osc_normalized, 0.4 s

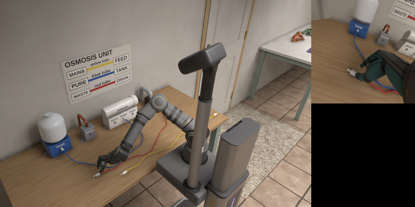R 352 434 44, 7 43 -90, 98 -18 0, 11, tips 13 23 104, 13 56 105, 5 36 62. Base. Camera -493 802 1074, 61 -56 -56, -66 -75 2

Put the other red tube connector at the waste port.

[0.010, 0.038, -0.150, 0.001, 0.002, -0.015, 0.72, 0.000, 0.000, 0.000, 0.001, 0.007, 0.003, 0.000, 0.000, 0.000, 0.000, 0.000, 0.000]
